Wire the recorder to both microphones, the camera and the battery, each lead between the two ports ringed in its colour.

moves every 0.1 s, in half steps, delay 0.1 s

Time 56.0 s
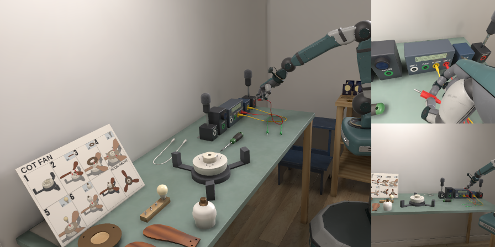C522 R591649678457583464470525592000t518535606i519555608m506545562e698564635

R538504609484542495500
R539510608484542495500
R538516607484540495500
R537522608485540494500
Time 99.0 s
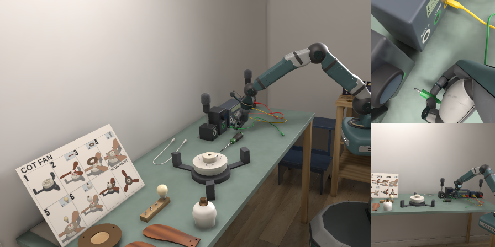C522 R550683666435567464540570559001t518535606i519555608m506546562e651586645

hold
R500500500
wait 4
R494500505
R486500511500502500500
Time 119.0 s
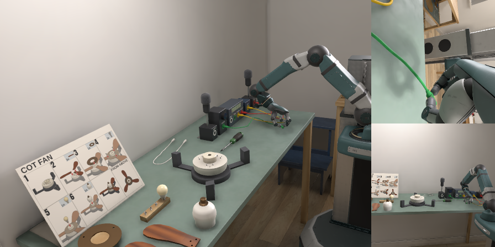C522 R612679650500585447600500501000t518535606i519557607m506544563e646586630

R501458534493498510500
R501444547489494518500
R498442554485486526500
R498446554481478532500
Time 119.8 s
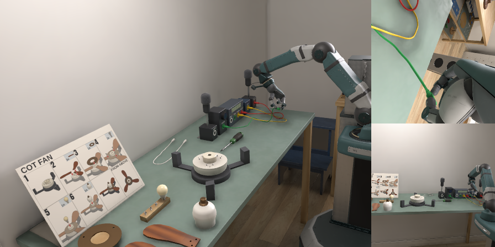C522 R611659668488569429589539523000t518535606i519557607m506544563e653583636

R489478538487452540500
R487480535487448540500
R484484532489444538500
R485486529492440539500
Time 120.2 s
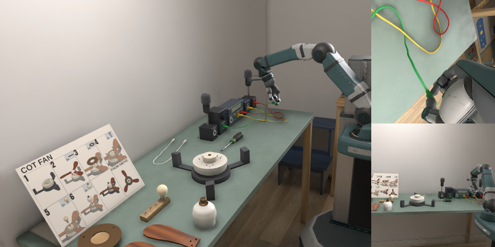C522 R608654676497559419561565545000t518535606i519557607m506544563e655584639

R483488528493438538500
R482488526494438535500
R480492523495434534500
R480492520497432532500
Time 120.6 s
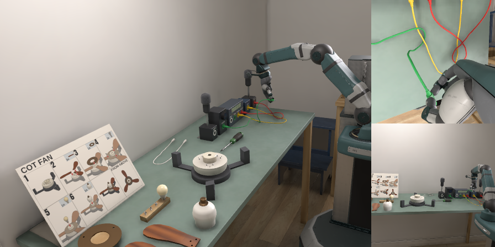C522 R605651682519557420516578560000t518535606i519557607m506544563e654586641

R480494517500430530500
R479498516501428527500
R478498514502426526500
R478500511504426525500
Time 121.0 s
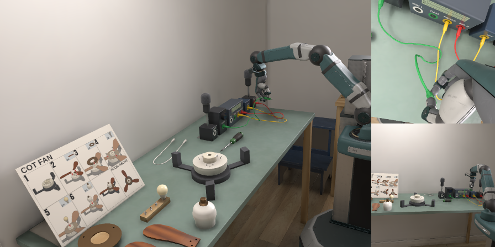C522 R601651686545563437468577555000t518535606i519557607m506544563e652587641

R478500511505424524500
R479504509506424521500
R478506507509424518500
R476508505510424517500
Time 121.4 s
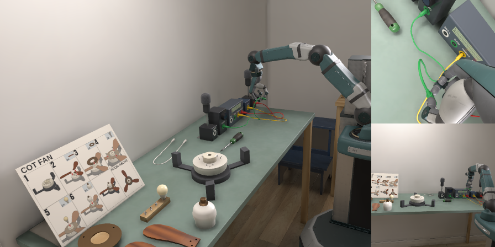C522 R597652689560574470431567528000t518535606i519557608m506544563e651587639

R477512503512422516500
R477516503512422513500
R475518504514424512500
R474520502517424512500
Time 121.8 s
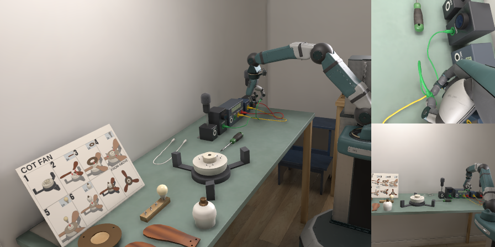C522 R592655692557582512419558489000t518535606i519557608m506544563e651584635

R473526501518426511500
R471532502519428508500
R467540503519430506500
R464546502521432504500
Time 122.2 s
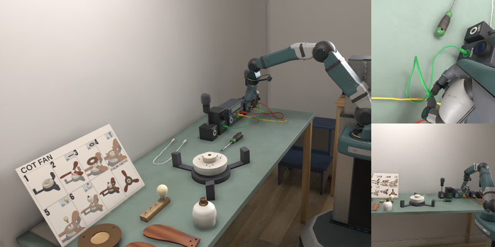C522 R585661694534581548431556455000t518535606i519557608m506544563e652581631

R460554503521438504500
R458562504518446504500
R459564509514462502500
R463560511510474503500
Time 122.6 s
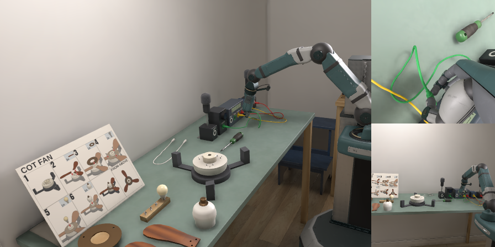C522 R575673696507573568453562438000t518535606i519557608m506544563e649583630

R472544509507486502500
R482530506
R491514502
R497504500500500500500
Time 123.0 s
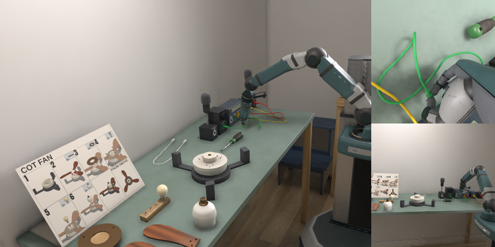C522 R570682698500570571457564436000t518535606i519557608m506544563e644588633

R500500500
hold
R498500501
R491496504
R482494509
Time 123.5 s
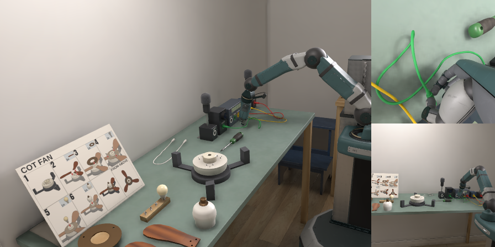C522 R569682698500570571457564436000t518535606i519557608m506544563e644589633

R474496512
R472498516
R478500514
R486498511
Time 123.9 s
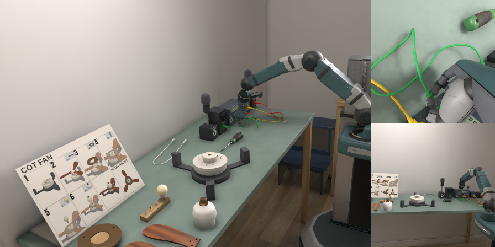C522 R565681701500571571457564436000t518535606i519557608m506544563e641592635

R494498505
R497500502
R497504502
R498506504
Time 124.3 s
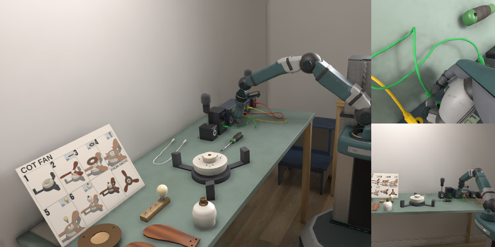C522 R563681702500570571457564436000t518535606i519557607m506544563e639594636

R496506505
R494504505
Rt502517490i503485491m500501499
hold
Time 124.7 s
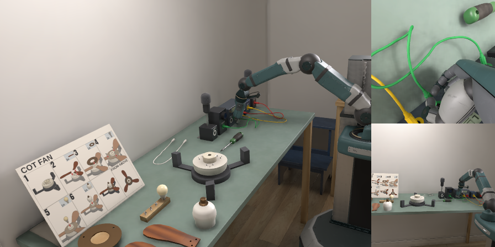C522 R562682703500570571457564436000t519535606i519556607m506544563e639595637

Rt501512494i502489495m500501500
Rt501511495i502491496
Rt499501503i500500503m500499512
Rt499502502
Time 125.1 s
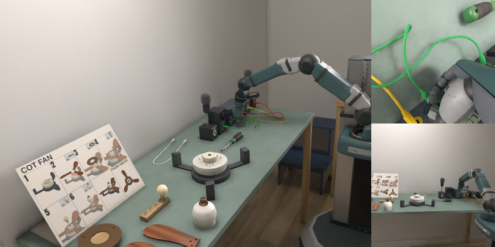C522 R562682703500570571457564436000t518540604i520551605m506545563e638596637

Rt499499501i499501502
Rt501507496i501494497m500500501
R503502500t502513492i502488492m500500497
R509502496t503517489i504485490
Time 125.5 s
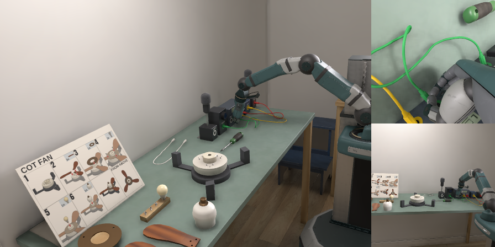C522 R562682703500570571457564436000t518540606i519551607m507544574e638596637

R516500491i503486490m500500497
R520500487m500500497
R524500485m500500497
R524500485m500500497
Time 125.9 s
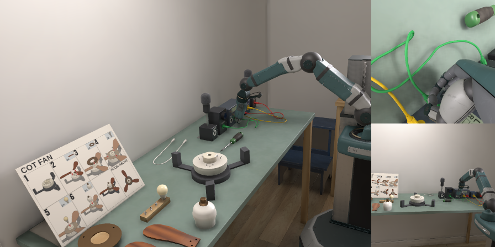C522 R564682701500570571457564436000t518541606i519551607m507544569e640593635

R520500487m500500497
R510500493m500500497
Rm500500497
hold
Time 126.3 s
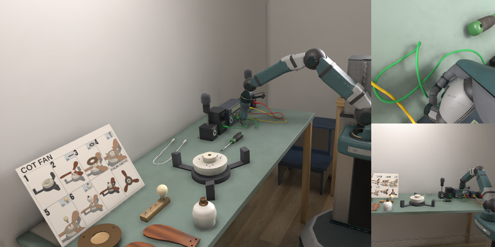C522 R568682699500570571457564436000t518541606i519551607m507544566e643589634

Rm500501498
R503496498t503514491i503488491m500501499
R506488495t501504496i501498496m500500502
R513476490t500491501i499512500m500499507
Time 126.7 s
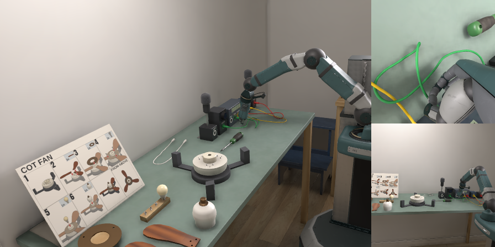C522 R569681698500570571457564436000t518541606i519551607m507545563e643589633

R522462486t500485502i498517501m500497508
R527452482t500487502m499500509
R528448481t499490501i498509501
R525454483t499496499
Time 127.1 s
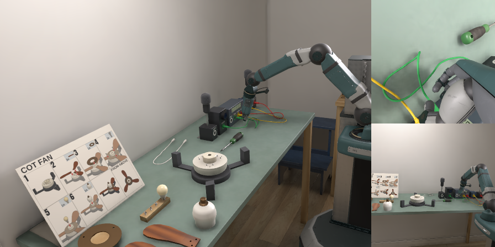C522 R573673695500570571457564436011t518528607i518567608m506543573e648584630

R519468488
R511482494
hold
hold
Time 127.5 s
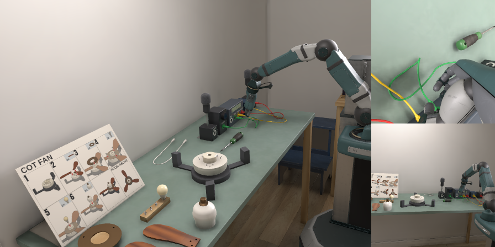C522 R577667693500570571457564436015t517526606i517569608m506544575e653579627

hold
R492506503499502498500t500501500i500498499
R485516506498502497500t501507498i501493497m500500498
R472530513494504495500t501503499i501497499m500500499
R463540521491508492500t501508497i501492497m500500497
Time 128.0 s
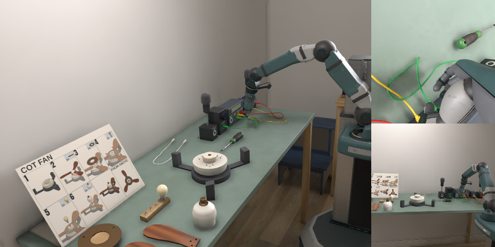C522 R575669693501571570457564436013t517527606i517567607m506544574e651581628

R463546523491510492500t500499501i500499501m500500501
R465546524492508493500t501505499i501494499m500500498
R477536520495506496500t500496502i499504502m500500502
R486526515499504498500
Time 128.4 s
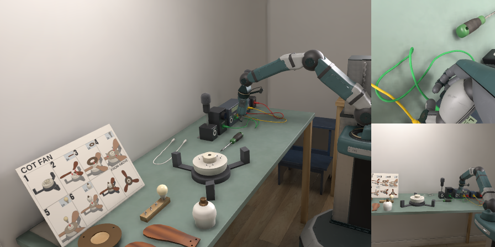C522 R568678698510575565457562435006t518532605i518562606m506543573e641592635

R495518514500502500500
R498514511500502500500
hold
hold
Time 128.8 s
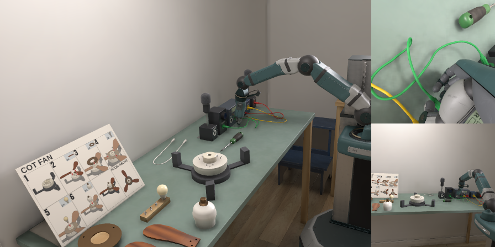C522 R566683701512576564456562435011t518529606i517566607m506543574e638597638

hold
R500500500
Rt500505500i501496500
hold
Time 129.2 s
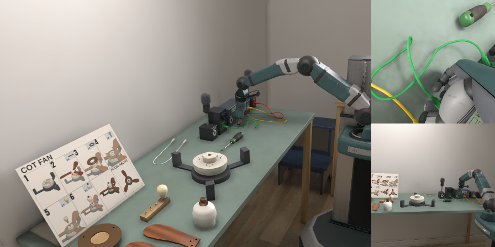C522 R566683701512576564456562435011t518528606i517566607m506543574e637598638

Ri500496500
Ri500496500
Ri500496500
Rt500501500i501495500
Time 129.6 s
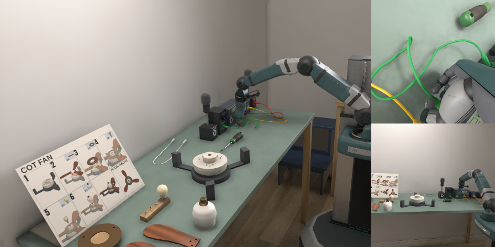C522 R566683701512576564456562435004t518533606i518561608m506543574e637598638

R497500500t500502500i501495500
Rt500503500i500495500
R498500501t500503500i500495500
R494500505t500499500i500495500
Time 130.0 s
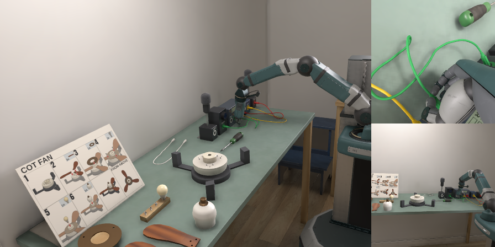C522 R566683701512576564456562435000t518535606i519556608m506543574e637598638

R489500508t500502498i501497498
R486500511t501510494i502490493m500500497
R487500510t502518489i503485488
R490500507t501519489i503483487m500500497
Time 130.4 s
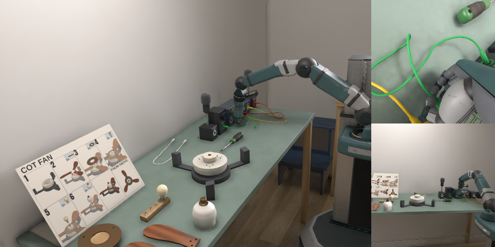C522 R564683703512576564456562435000t519536605i520554607m506543573e636600639

Rt501519489i502482487m500500497
Rm500500497
Rm500500497
R494498502m500500497
